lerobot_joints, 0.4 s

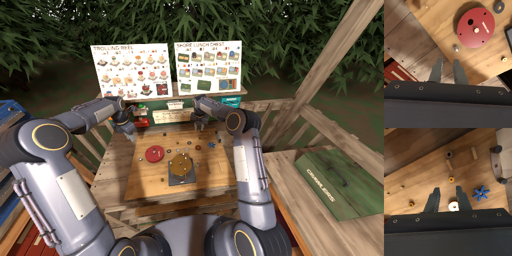R joints -7 60 5 51 -28 70 38, 657 -141 115, 8 -2 -100, -33 -94 0, 32. L joints 1 38 1 72 -22 72 -33, 565 262 184, 0 0 -100, -64 -77 0, 21. Torso joints 566. Base. Camera 56 -11 723, 71 -10 -70, -14 -99 0
{"right_j1.pos": -6.5, "right_j2.pos": 60.3, "right_j3.pos": 5.3, "right_j4.pos": 51.1, "right_j5.pos": -28.2, "right_j6.pos": 69.9, "right_j7.pos": 37.7, "right_grip.pos": 29, "left_j1.pos": 1.3, "left_j2.pos": 37.9, "left_j3.pos": 1.4, "left_j4.pos": 71.6, "left_j5.pos": -22.3, "left_j6.pos": 71.6, "left_j7.pos": -33.0, "left_grip.pos": 19, "t1.pos": 565.9, "forward.pos": 0.0, "left.pos": 0.0, "turn_left.pos": 0.0}

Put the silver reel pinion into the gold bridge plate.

{"right_j1.pos": -4.0, "right_j2.pos": 75.0, "right_j3.pos": 4.1, "right_j4.pos": 26.3, "right_j5.pos": -27.4, "right_j6.pos": 76.2, "right_j7.pos": 33.9, "right_grip.pos": 29, "left_j1.pos": 1.3, "left_j2.pos": 37.8, "left_j3.pos": 1.4, "left_j4.pos": 71.7, "left_j5.pos": -22.3, "left_j6.pos": 71.6, "left_j7.pos": -33.0, "left_grip.pos": 19, "t1.pos": 566.0, "forward.pos": 0.1, "left.pos": -0.1, "turn_left.pos": 0.0}
